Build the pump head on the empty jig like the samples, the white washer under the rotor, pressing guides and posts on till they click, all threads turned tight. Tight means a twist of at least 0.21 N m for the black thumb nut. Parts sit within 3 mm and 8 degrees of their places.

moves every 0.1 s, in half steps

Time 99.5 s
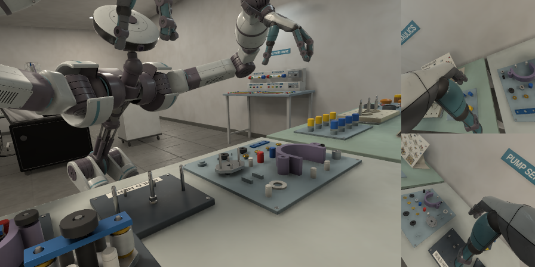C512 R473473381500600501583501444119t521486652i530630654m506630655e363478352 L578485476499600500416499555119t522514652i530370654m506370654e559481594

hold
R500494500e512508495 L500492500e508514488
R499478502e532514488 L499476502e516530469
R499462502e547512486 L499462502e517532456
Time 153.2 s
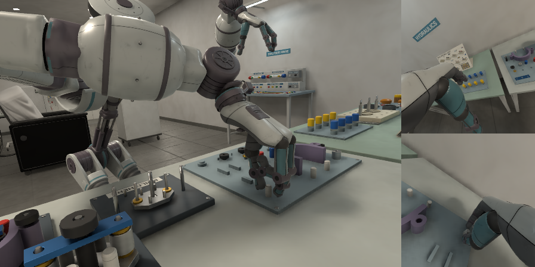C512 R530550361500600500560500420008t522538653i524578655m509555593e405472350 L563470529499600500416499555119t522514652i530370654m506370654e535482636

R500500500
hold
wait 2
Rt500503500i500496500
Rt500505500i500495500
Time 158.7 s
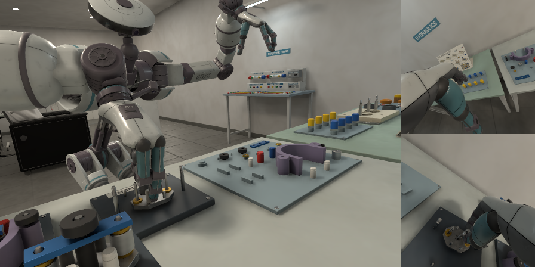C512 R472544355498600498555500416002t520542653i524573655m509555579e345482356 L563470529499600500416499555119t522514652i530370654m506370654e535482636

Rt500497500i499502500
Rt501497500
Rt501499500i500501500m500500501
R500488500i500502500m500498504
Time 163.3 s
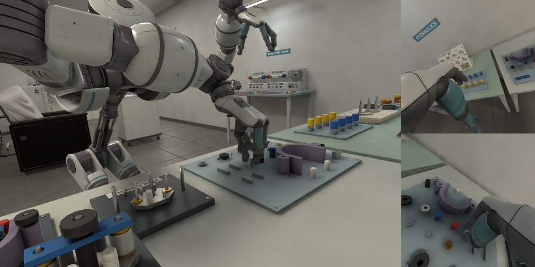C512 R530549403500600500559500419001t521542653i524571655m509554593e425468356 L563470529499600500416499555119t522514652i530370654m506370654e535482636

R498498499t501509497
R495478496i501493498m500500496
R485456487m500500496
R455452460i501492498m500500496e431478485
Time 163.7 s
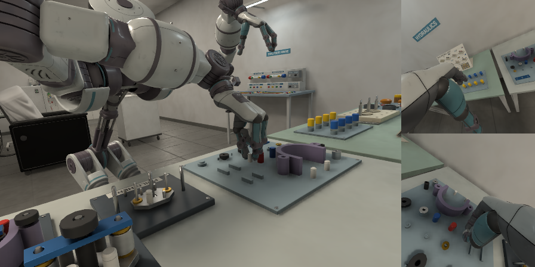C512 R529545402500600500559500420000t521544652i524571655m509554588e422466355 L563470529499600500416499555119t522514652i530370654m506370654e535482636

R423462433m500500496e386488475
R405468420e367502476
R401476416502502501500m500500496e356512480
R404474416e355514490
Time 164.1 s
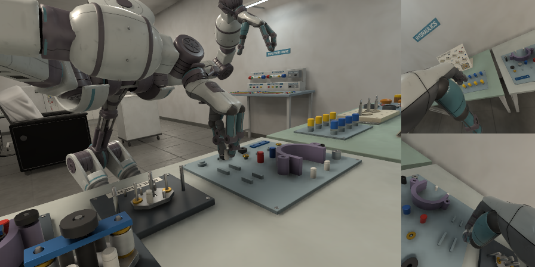C512 R510537386501600500559500419000t521543652i524571655m509554583e395466350 L563469529499600500417499555119t522514652i530370654m506370654e534482636

R402478417m500500496e355526498
R404474418500502500500e357528508
R407476418e366530516
R419480429m500502498
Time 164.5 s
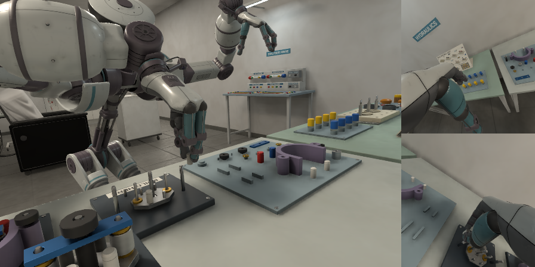C512 R489532368501600500558500419000t521543652i524571655m509554580e363472351 L563470529499600500417499555119t522514652i530370654m506370654e534482636

R435486443499502502500
R458498463
R477510480
R491514492
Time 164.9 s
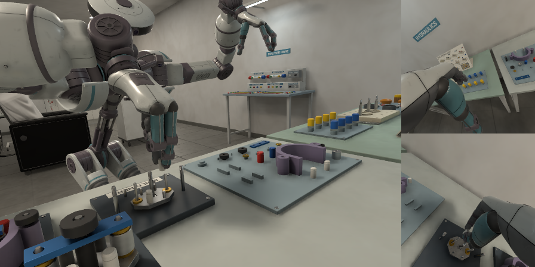C512 R479531359501600500558500418000t521543652i524571655m509556578e350477354 L563470529499600500416499555119t522514652i530370654m506370654e534482636

R497510497
hold
R500502500
hold
hold
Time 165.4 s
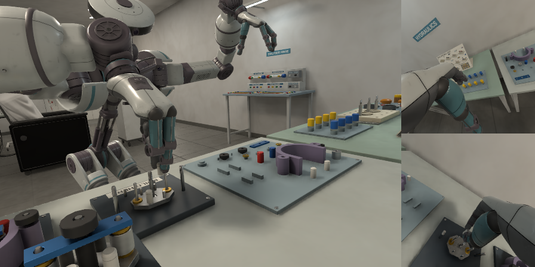C512 R478533359500600500557500418000t521543652i524571655m509556578e349478354 L563470529499600500416499555119t522514652i530370654m506370654e534482636

hold
R500504500494500498500
R500510503490500494500
R499530504491500495500
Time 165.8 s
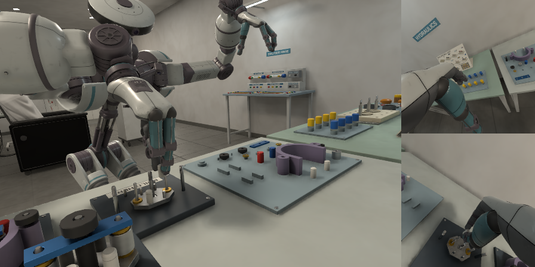C512 R478534359503600495557494418000t521543652i524571655m509556578e349479354 L563470529499600500416499555119t522514652i530370654m506370654e534482636

R500548503
R501544498
R501532498
R500520500
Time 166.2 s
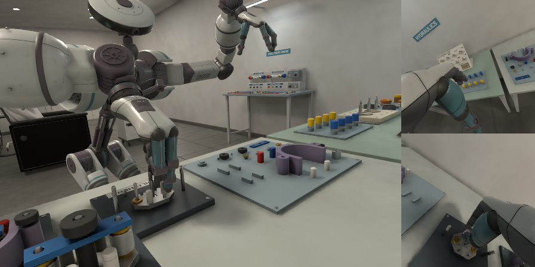C512 R478543359503600494557494418000t521543652i524571655m509556578e349481354 L563470529499600500416499555119t522514652i530370654m506370654e534482636

R499514502
hold
R500502500
hold
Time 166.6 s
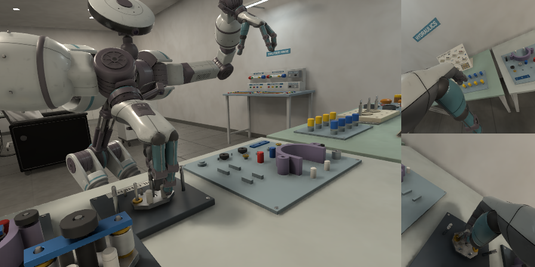C512 R478544359503600494557494418000t521543652i524571655m509556578e349481354 L563470529499600500416499555119t522514652i530370654m506370654e534482636

hold
Rt501505499i501494498
Rt500502500i500498500
Rt500499500i500501500
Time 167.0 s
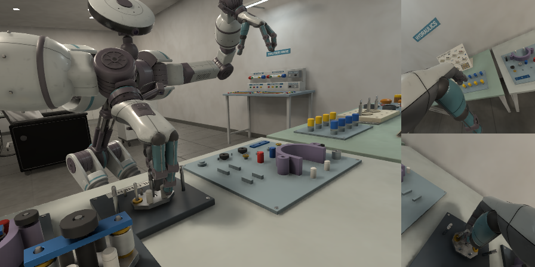C512 R478544359503600494557494418001t521543653i524571655m509556578e349481354 L563470529499600500416499555119t522514652i530370654m506370654e534482636

hold
Rt500499500i500501500
Rt500499500i500501500
Rt500497500i499503500
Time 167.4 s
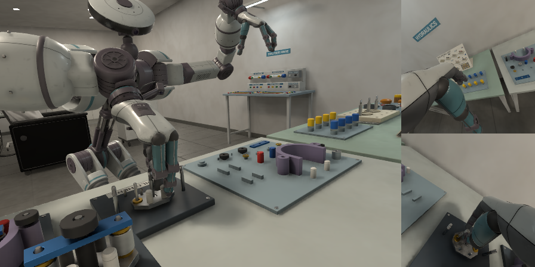C512 R478544359503600494557494418003t521541653i524573655m509556578e349481354 L563470529499600500416499555119t522514652i530370654m506370654e534482636

Rt500496500
Rt500497500
Rt500499500i500501500
R500496500
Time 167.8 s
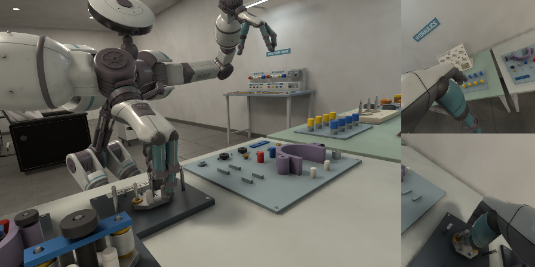C512 R478544359503600494557494418007t521538653i524575655m509556578e349481354 L563470529499600500416499555119t522514652i530370654m506370654e534482636

R502478501
R509456502e508482499
R535442512i499502500m500500502e540466490
R567440521502500501500m500496505e577452482
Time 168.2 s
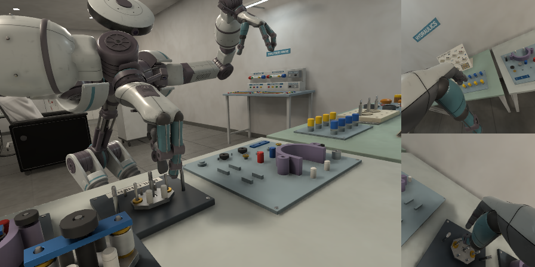C512 R481536360503600494557493418007t521538653i524576655m509556578e353478353 L562469529499600500417499555119t522514652i530370654m506370654e535482636

R597466529i499502500m500499507
R614496534502498501500t500500501i500501500m500499510
R620512536502498501500i500501500
R619512537503500500500m499500506e639472496
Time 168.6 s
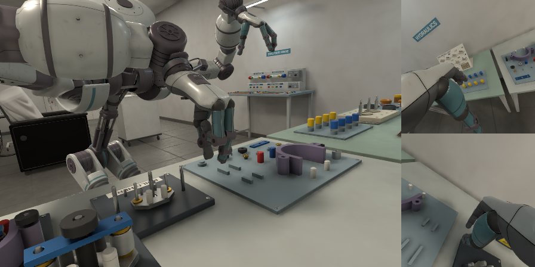C512 R505533367502600496558496419007t521538653i523578655m509554589e380469350 L563470529499600501416499555119t522514652i530370654m506370654e535482636

R617512536503500500500e632474504
R617512536m500500503e628480511
R619512537500498500500
R619514537503498500500
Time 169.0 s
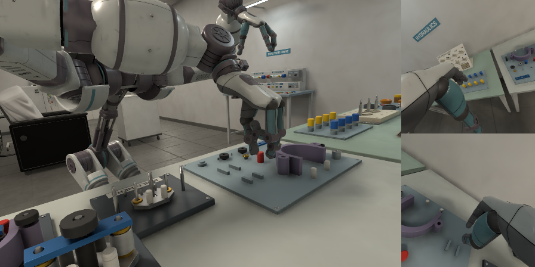C512 R530535375501600497558497419008t521538654i523578655m509554593e409464352 L563470529499600501416499555119t522514652i530370654m506370654e535482636

R619514535
R617512533e617502536
R616512535501498498500e610502541
R609512534e601504543
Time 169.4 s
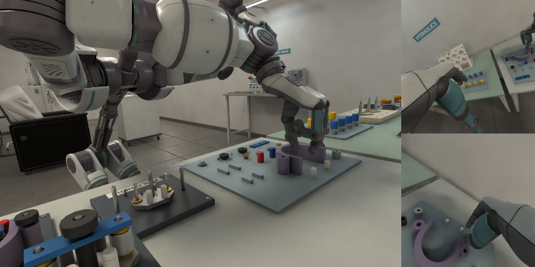C512 R559539384500600500559500419008t521538654i523578655m509554593e435465360 L563470529499600501416499555119t522514652i530370654m506370654e535482636

R593512528500500500500
R572508521
R543516511
R521520503500500497500
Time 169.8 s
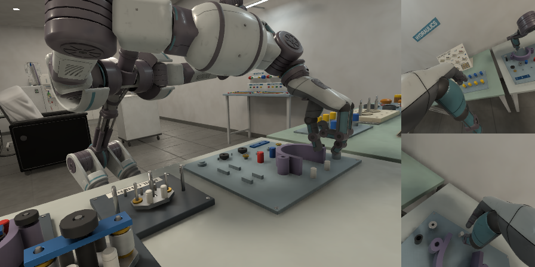C512 R573541389499600500559500419008t521538654i523578655m509554593e450466368 L563470529499600500416499555119t522514652i530370654m506370654e535482636

R508516499
R503510497
hold
R498502499
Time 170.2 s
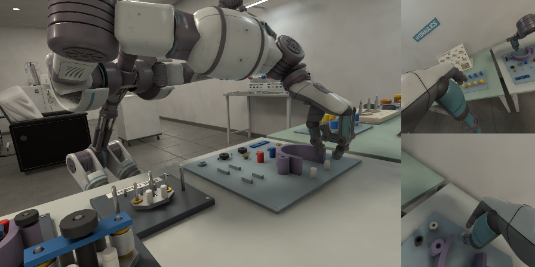C512 R573543388500600500559500419008t521538654i523578655m509554593e451468368 L563470529499600500416499555119t522514652i530370654m506370654e534482636

hold
hold
R498520499
R498536499
R500536500
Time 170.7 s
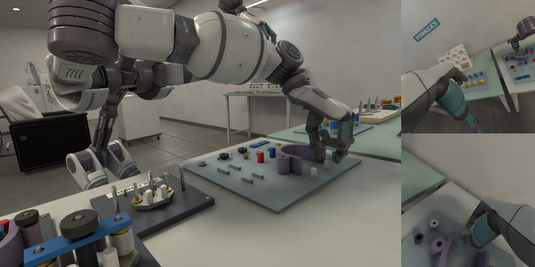C512 R573547388500600500559500419008t521538654i523578655m509554593e451470368 L563470529499600500416499555119t522514652i530370654m506370654e534482636

R502520501
R499508502
hold
R500500500
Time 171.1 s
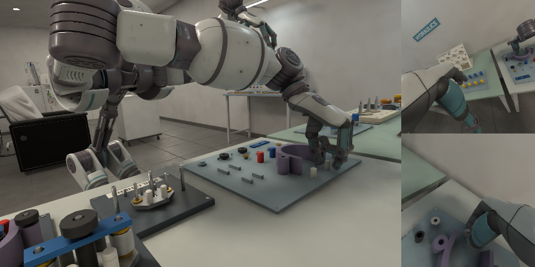C512 R573550388500600500559500419008t521538654i523578655m509554593e451471368 L563470529499600500416499555119t522514652i530370654m506370654e534482636

hold
hold
hold
Rt500505500i500495500
Rt500506500i500494500
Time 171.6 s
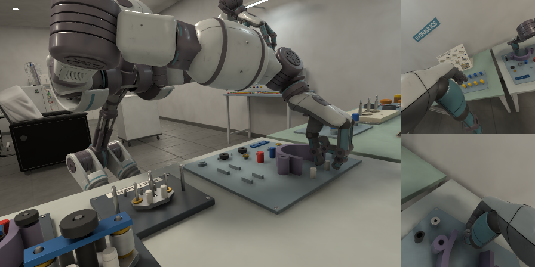C512 R573550388500600500559500419007t521539654i523578655m509554593e452472368 L563470529499600500416499555119t522514652i530370654m506370654e534482636

Rt500506500i501494500
Rt500506500i501493500
Rt500502499i500497499
Rt501505498i501494498m500500498
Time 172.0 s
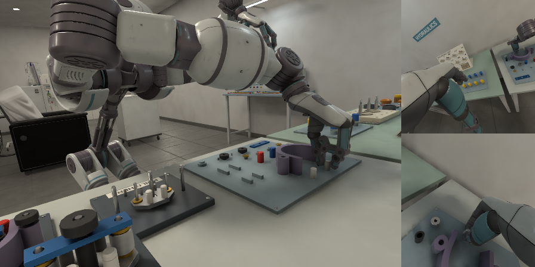C512 R573550388500600500559500419000t521543654i524573656m509554593e452472368 L563470529499600500416499555119t522514652i530370654m506370654e534482636

Rt501509497i501491497m500499496
Rt502510497i502490497
R498488499t501510497m500500496
R496468499t501510497m500500496
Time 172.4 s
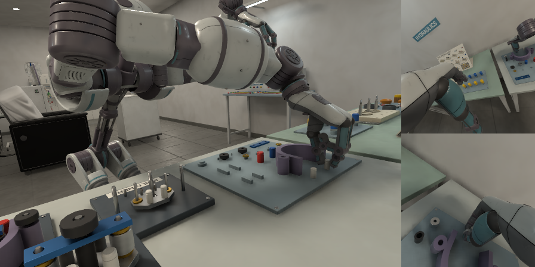C512 R573549388500600500559500419000t521544653i524572655m509553589e451471368 L563470529499600500416499555119t522514652i530370654m506370654e534482636

R476450495i501490497m500500496
R441444485m500500496
R409452479
R391468473m500500496e399476457
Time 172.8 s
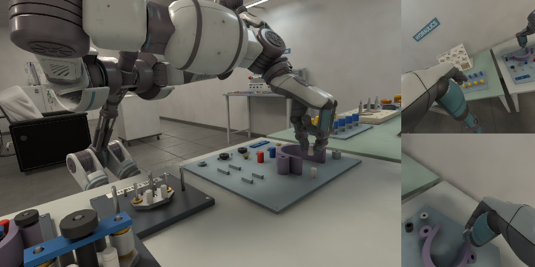C512 R559538385501600500559499419000t521544653i524572655m509554584e440466362 L563470529499600500417499555119t522514652i530370654m506370654e534482636

R382482471
R381486472m500500497
R381488472m500501498
R381486472
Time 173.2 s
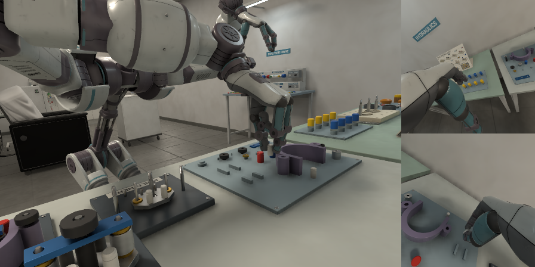C512 R533534379501600500559499419000t521544653i524572655m509554580e415464353 L563470529499600500416499555119t522514652i530370654m506370654e534482637

R379486471500502503500e380502480
R379486471t502510497m500501499e377506485
R381486472e372510491
R381486472502502501500
